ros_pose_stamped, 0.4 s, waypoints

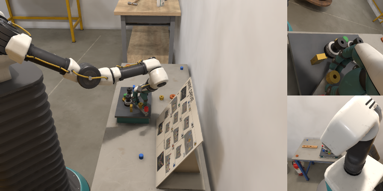R 508 -348 889, -2 0 -100, -2 100 0, 29, tips 14 24 125, 24 69 125, 6 69 125, -10 40 66, -22 39 60. Base. Camera -205 -1175 1696, 55 62 -57, 75 -67 0
pose: {position: {x: 0.5078, y: -0.3485, z: 0.8888}, orientation: {x: 0.010, y: -1.000, z: -0.001, w: 0.008}}
gripper: {position: 0.0294}
thumb: {thumb_x: 0.0145, thumb_y: 0.0243, thumb_z: 0.1246}
index: {index_x: 0.0237, index_y: 0.0687, index_z: 0.1251}
middle: {middle_x: 0.0064, middle_y: 0.0687, middle_z: 0.1251}
ring: {ring_x: -0.0097, ring_y: 0.0403, ring_z: 0.0657}
little: {little_x: -0.0216, little_y: 0.0390, little_z: 0.0596}
base: {forward: 0.0000, left: 0.0000, turn_left: 0.000}

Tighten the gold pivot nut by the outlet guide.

pose: {position: {x: 0.5088, y: -0.3483, z: 0.8888}, orientation: {x: -0.037, y: -0.999, z: 0.000, w: 0.009}}
gripper: {position: 0.0176}
thumb: {thumb_x: 0.0149, thumb_y: 0.0313, thumb_z: 0.1242}
index: {index_x: 0.0237, index_y: 0.0647, index_z: 0.1251}
middle: {middle_x: 0.0064, middle_y: 0.0637, middle_z: 0.1251}
ring: {ring_x: -0.0097, ring_y: 0.0402, ring_z: 0.0652}
little: {little_x: -0.0213, little_y: 0.0390, little_z: 0.0591}
base: {forward: -0.0001, left: 0.0000, turn_left: 0.000}
